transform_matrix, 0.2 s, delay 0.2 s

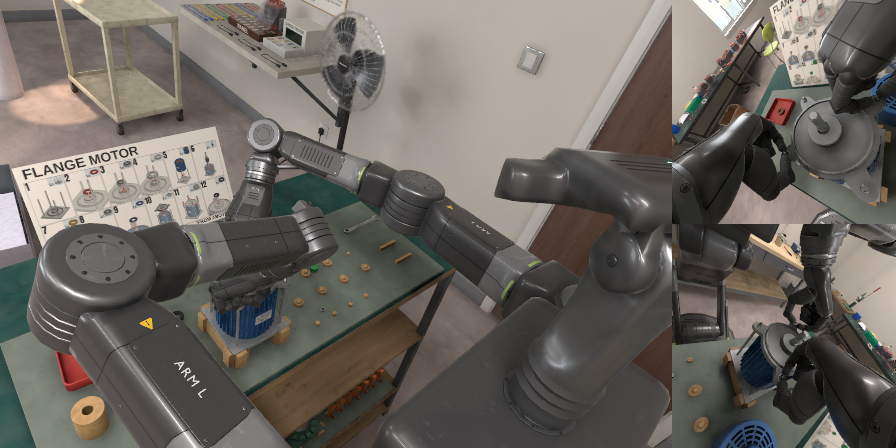R 533 -46 1041, -4 5 -100, -65 76 7, 1, tips 18 34 106, 19 57 108, 7 44 72, -10 40 64, -21 39 58. L 430 55 1041, 0 0 -100, -69 -72 0, 1, tips 18 -34 106, 19 -56 108, 6 -43 73, -10 -40 65, -21 -39 58. Base. Camera -4 337 1664, 52 -59 -62, -64 -75 17
right matrix: -0.758 -0.651 -0.045 0.533 -0.653 0.756 0.050 -0.046 0.001 0.068 -0.998 1.041; gripper: 0.001; thumb: 0.018 0.034 0.106; index: 0.019 0.057 0.108; middle: 0.007 0.044 0.072; ring: -0.010 0.040 0.064; little: -0.021 0.039 0.058
left matrix: 0.721 -0.693 -0.003 0.430 -0.693 -0.721 -0.004 0.055 0.001 0.005 -1.000 1.041; gripper: 0.001; thumb: 0.018 -0.034 0.106; index: 0.019 -0.056 0.108; middle: 0.006 -0.043 0.073; ring: -0.010 -0.040 0.065; little: -0.021 -0.039 0.058
base: 0.000 0.000 0.000

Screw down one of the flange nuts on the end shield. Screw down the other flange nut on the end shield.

right matrix: -0.946 -0.322 -0.023 0.533 -0.323 0.945 0.059 -0.047 0.003 0.063 -0.998 1.040; gripper: 0.000; thumb: 0.019 0.045 0.101; index: 0.021 0.046 0.102; middle: 0.007 0.044 0.067; ring: -0.009 0.040 0.059; little: -0.020 0.040 0.055
left matrix: 0.404 -0.914 0.022 0.431 -0.915 -0.404 0.012 0.054 -0.002 -0.025 -1.000 1.041; gripper: 0.000; thumb: 0.019 -0.045 0.101; index: 0.021 -0.045 0.102; middle: 0.006 -0.043 0.069; ring: -0.010 -0.040 0.061; little: -0.020 -0.039 0.055
base: 0.000 0.000 -0.001
